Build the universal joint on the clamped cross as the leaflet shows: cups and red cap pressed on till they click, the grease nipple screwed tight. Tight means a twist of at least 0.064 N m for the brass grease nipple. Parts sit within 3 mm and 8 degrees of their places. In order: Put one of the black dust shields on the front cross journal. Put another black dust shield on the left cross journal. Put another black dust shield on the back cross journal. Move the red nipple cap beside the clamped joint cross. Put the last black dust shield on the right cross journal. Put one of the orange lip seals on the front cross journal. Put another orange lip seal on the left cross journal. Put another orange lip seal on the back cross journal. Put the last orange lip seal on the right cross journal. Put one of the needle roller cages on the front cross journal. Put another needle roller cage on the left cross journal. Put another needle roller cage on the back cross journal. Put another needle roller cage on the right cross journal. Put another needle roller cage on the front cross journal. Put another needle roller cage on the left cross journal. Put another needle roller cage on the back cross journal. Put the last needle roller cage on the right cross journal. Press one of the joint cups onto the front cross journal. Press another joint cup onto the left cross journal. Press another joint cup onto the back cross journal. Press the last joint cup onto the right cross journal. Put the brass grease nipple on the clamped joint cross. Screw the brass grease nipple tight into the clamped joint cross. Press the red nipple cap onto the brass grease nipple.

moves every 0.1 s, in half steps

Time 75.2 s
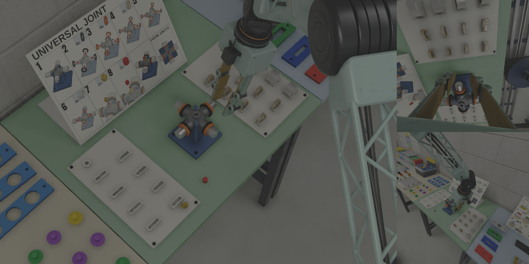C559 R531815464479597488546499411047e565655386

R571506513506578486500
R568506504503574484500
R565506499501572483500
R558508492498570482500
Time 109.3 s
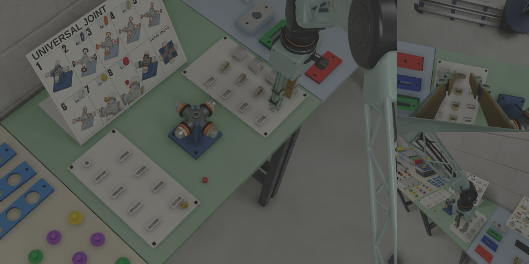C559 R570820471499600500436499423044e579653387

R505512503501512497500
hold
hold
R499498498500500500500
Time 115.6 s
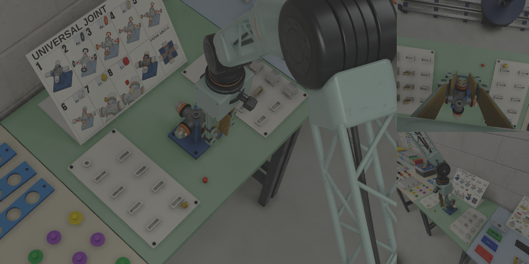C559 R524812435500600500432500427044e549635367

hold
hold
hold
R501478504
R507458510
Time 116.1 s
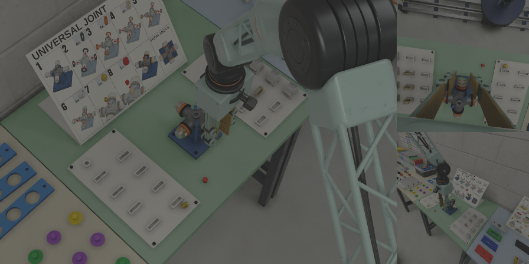C559 R524811436500600500432500427044e549634366

R522448529
R539460553
R558486580
R572508597
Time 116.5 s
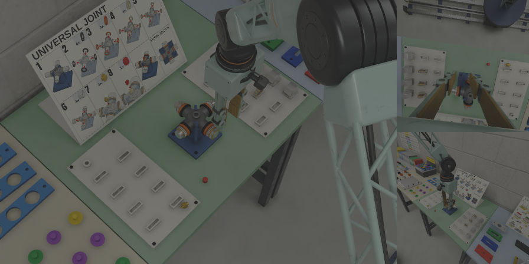C559 R529802443500600500432500427044e555633367

R577532608
R579542607
R576550604
R572554597
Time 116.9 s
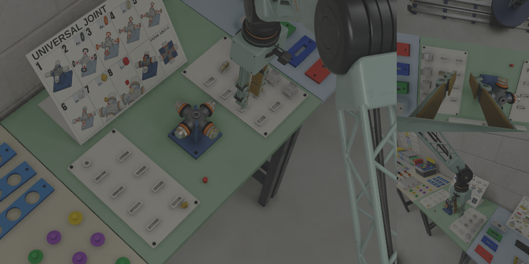C559 R547810467500600498432498427044e565648382

R561552582
R549548564
R533540544
R519532528
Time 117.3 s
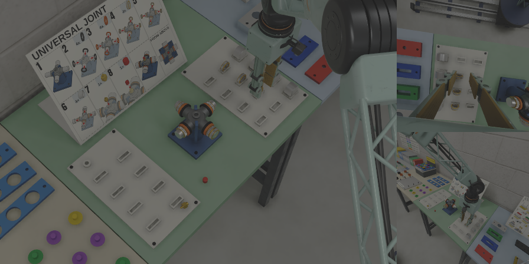C559 R557819481499600497432498427044e571661391

R508520512
hold
hold
hold
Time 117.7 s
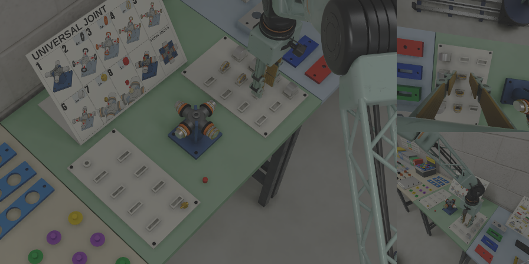C559 R558822482500600499432499427044e571663392

R502514499
R502526499
R500534500
R500530500
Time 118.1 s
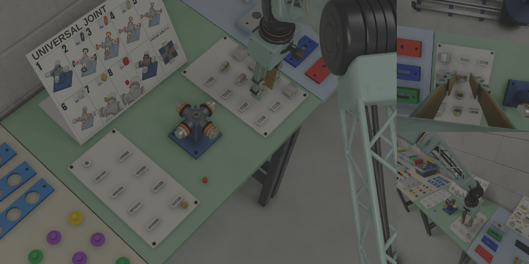C559 R558825483500600500432500427044e571665393

R500520500
R500512500
hold
R500500500502500499478
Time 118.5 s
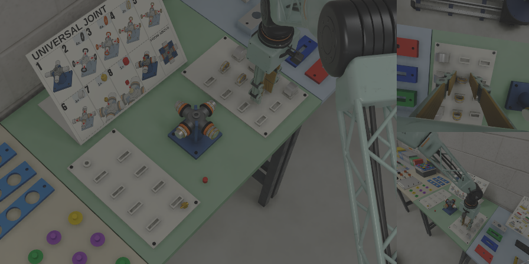C559 R558829482500600500432500427044e571667394

hold
R500500500
hold
hold
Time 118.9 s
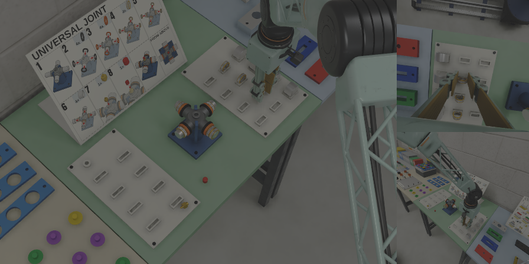C559 R558829483500600501432501427031e571667394

hold
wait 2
R500492500
R499480498498502501500
R489460485498514501500
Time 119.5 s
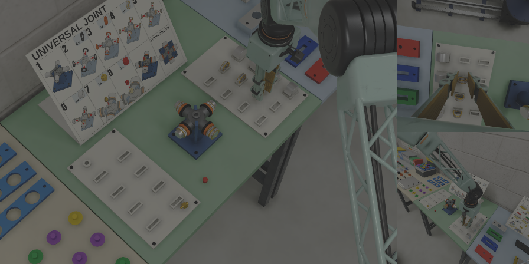C559 R558827482500600500432500427031e571665393

R475444466500528500500
R449432438500544500500
R431428419498554501500
R417436408496556499500
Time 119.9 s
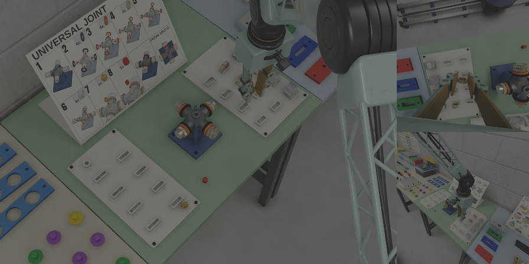C559 R547813469500600502411501454031e566650384

R410442406496556499500
R404448408494558500500
R401452411494560502500
R396460415494560502500
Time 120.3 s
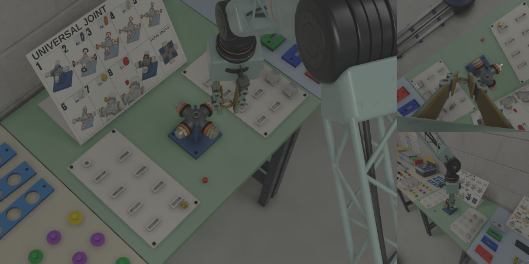C559 R527802450500600502400501496031e555636370

R390464417494562502500
R386474422496564501500
R386488429497564503500
R394508443497562503500
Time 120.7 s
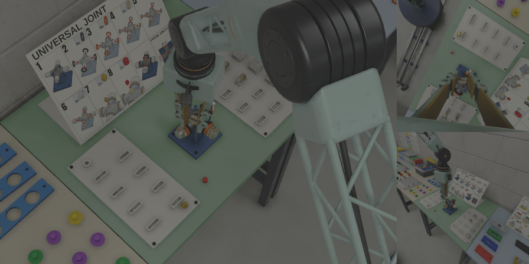C559 R504798434501600502409500541031e541630359

R412528458497556503500
R439550479497544503500
R465562494497532505500
R487558504499520504500
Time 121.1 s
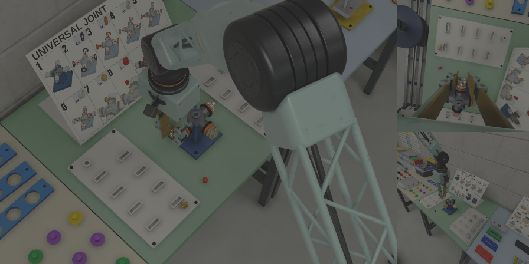C559 R493808430501600499425501566031e531636359

R498542507501510504500
R501522504
R503508501
hold
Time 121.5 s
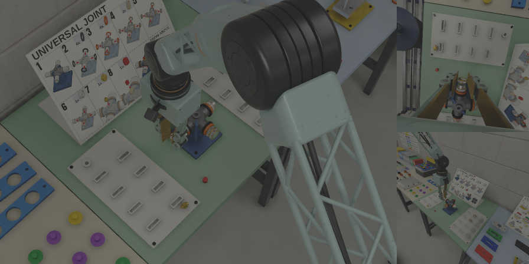C559 R493812431500600500427499568031e531639362

hold
R501500504
R505500509
R510500512
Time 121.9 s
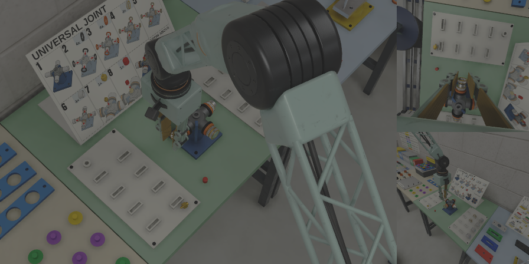C559 R494812432500600500426500568031e531639362

R510500512
R509500510
R509500510
R506500506
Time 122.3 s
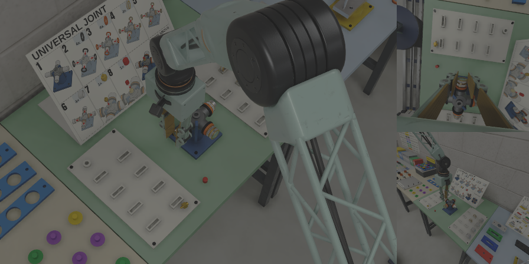C559 R496812434500600500426500568031e533640364

R503500503
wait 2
R500500500
hold
R500500500500500500515
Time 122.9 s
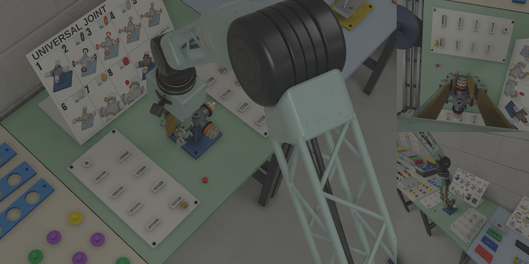C559 R496812435500600500426500568031e533640364

R500500500500500500513
hold
hold
hold
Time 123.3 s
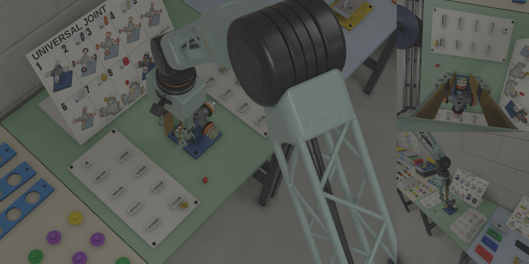C559 R496812435500600500426500568045e533640364

hold
R501482504500494500500
R506462513500486500500
R519446534500472500500
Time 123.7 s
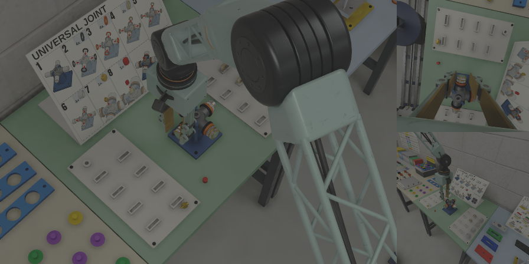C559 R497807436500600501422499562045e534638363

R530448558500458500500
R546462586497446499500
R556480606499436498500
R561504615500434500500
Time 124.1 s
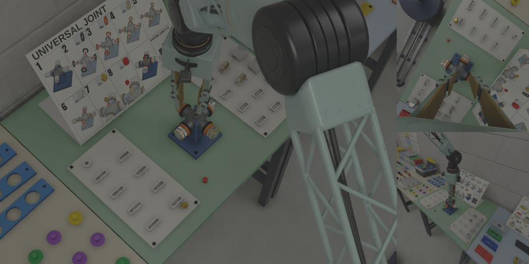C559 R505800452500600500405500532045e541640368

R563516615500434500500
R563528615502436499500
R561536615504436501500
R560542613504436501500
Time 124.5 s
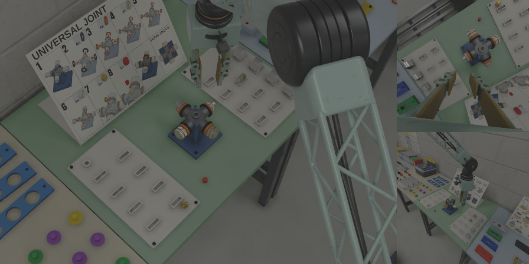C559 R518804475500600498401499485045e549655382

R559548609504438501500
R554552600506442500500
R549552591506446500500
R540548575506454500500
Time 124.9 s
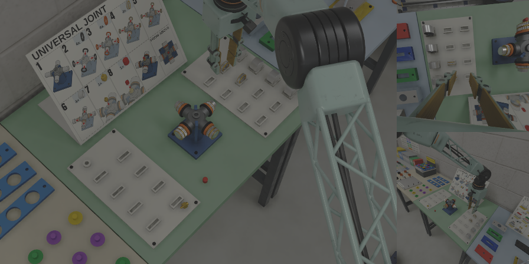C559 R530814498500600497419498441045e555676395

R531548559506462500500
R520536538506472500500
R511526522506480498500
R505516511506490498500
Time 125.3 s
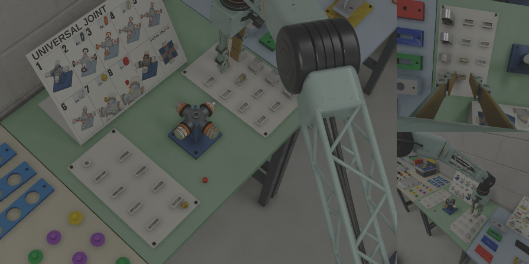C559 R534821505500600499432499427045e558688401

R501506504504496499500
R500502500
hold
R500502500
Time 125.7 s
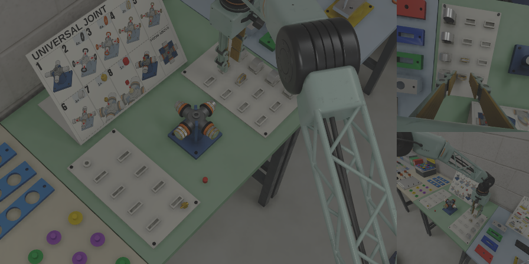C559 R534822505500600500432500426045e558688401

R500514500
R500528500
R500534500
R500530500
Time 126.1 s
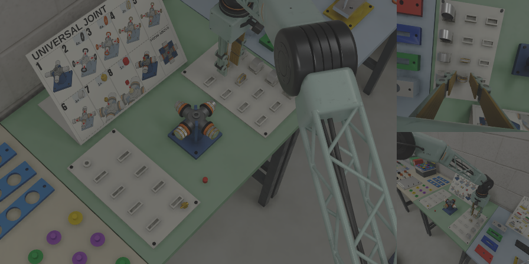C559 R534827505500600500432500426045e557690402

R500518500
R500510500
hold
hold
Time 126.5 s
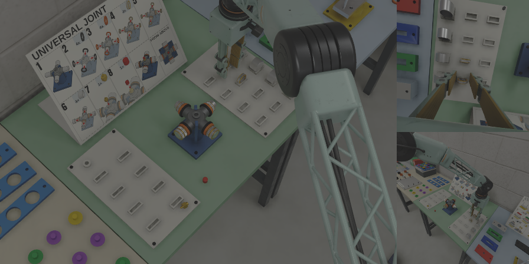C559 R534829505500600500432500426045e557692402

hold
R500500500500500500478
hold
hold
hold
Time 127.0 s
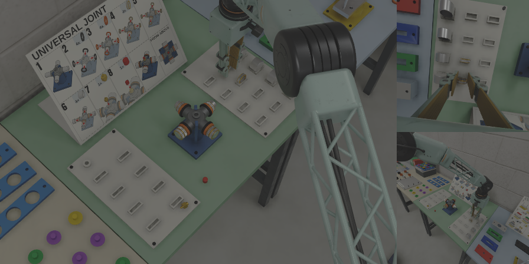C559 R534829505500600500432500426031e557692402

hold
hold
R500490500
R498480501501504502500
R489466497501524502500
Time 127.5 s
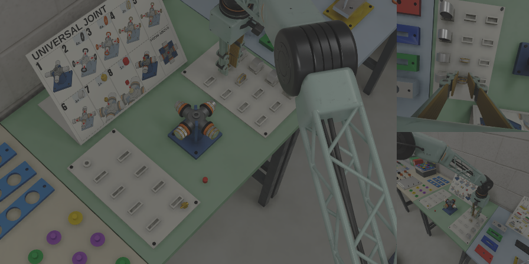C559 R534826505500600500430500428031e557690402

R479462492500546500500
R464464484497564499500
R454470481497574499500
R449476478497578499500
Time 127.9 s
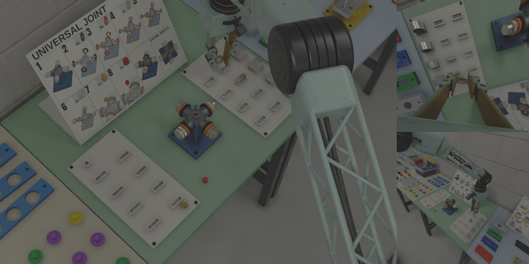C559 R526819502500600500405500469031e554685399

R450480474500578500500
R449486470500578500500
R450486467498576501500
R450486467499576503500
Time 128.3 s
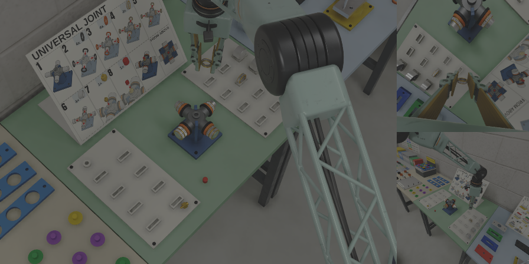C559 R515816496500600500403500525031e547680395

R451490465499578503500
R453492462498580501500
R453492462498578501500
R455492462498578501500
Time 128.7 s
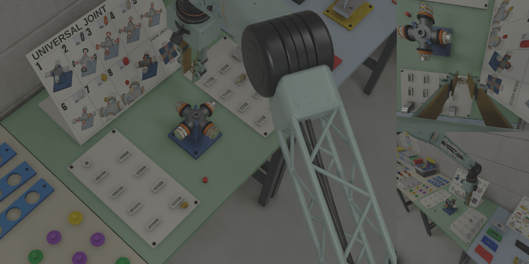C559 R505814488500600501433500574031e542674390

R458494459498578501500
R460494458498578501500
R464492457498578501500
R465494456498578501500
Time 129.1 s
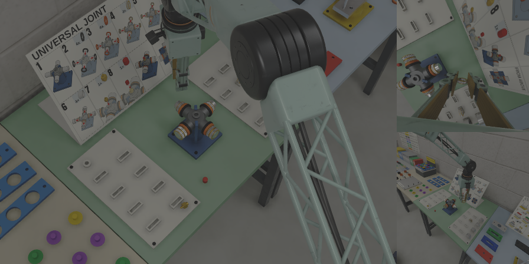C559 R497813479500600500484500599031e536669386

R469498453498578501500
R471496454498578501500
R478494455498578501500
R483496457498576501500
